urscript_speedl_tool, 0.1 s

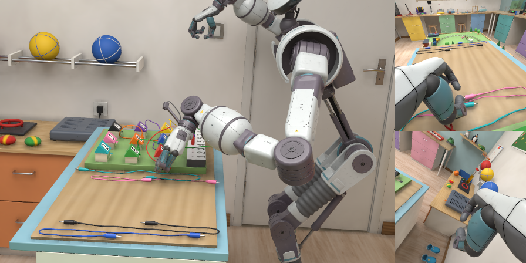R 34 286 2571, 0 100 0, -100 0 9, 8, tips 24 39 134, 26 79 135, 9 55 93. L -109 636 1670, -49 87 -2, -5 -1 100, 4, tips 24 -41 133, 27 -77 135, 9 -55 92. Base. Camera 688, 1 28 96, 100 -5 0

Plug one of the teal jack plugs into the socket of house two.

speedl(in_tool([0.000, 0.000, 0.000, 0.00, 0.00, 0.00]), a=5) # right
rq_move(238) # right
set_thumb([0.000, 0.000, 0.000]) # right
set_index([0.000, 0.000, 0.000]) # right
set_middle([0.000, 0.000, 0.000]) # right
speedl(in_tool([-0.017, 0.024, 0.069, 0.01, -0.02, -0.02]), a=5) # left
rq_move(243) # left
set_thumb([0.000, 0.000, 0.000]) # left
set_index([0.000, 0.000, 0.000]) # left
set_middle([0.000, 0.000, 0.000]) # left
set_base([0.000, 0.000, 0.00])
